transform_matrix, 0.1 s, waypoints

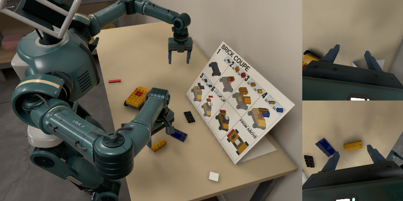R 395 -154 915, 1 0 -100, -78 -63 -1, 86. L 502 281 973, 1 1 -100, 100 2 1, 78. Base. Camera 376 -737 1661, -1 73 -69, 100 1 -1
right matrix: 0.632 -0.775 0.013 0.395 -0.775 -0.632 -0.003 -0.154 0.010 -0.008 -1.000 0.915; gripper: 0.086
left matrix: -0.023 1.000 0.008 0.502 1.000 0.023 0.010 0.281 0.010 0.008 -1.000 0.973; gripper: 0.078
base: 0.000 0.000 0.000

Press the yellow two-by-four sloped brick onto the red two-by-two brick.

right matrix: 0.631 -0.775 0.012 0.395 -0.775 -0.632 -0.003 -0.154 0.010 -0.008 -1.000 0.885; gripper: 0.054
left matrix: -0.018 1.000 0.002 0.503 1.000 0.018 0.006 0.280 0.006 0.002 -1.000 0.972
